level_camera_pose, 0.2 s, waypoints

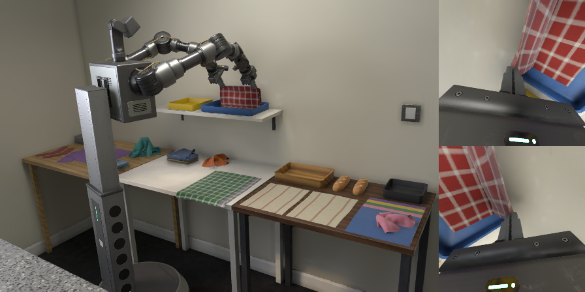R 185 342 2322, 37 77 53, 43 -64 63, 2. L 0 343 2450, 36 77 53, -44 64 -63, 2. Base. Camera 1645, -2 29 96, 100 6 0
R546586830537577553543436563002 L500586862536577553456564437002 B500500500

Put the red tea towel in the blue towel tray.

R547588831537577553543436563000 L500588863536577553456564437000
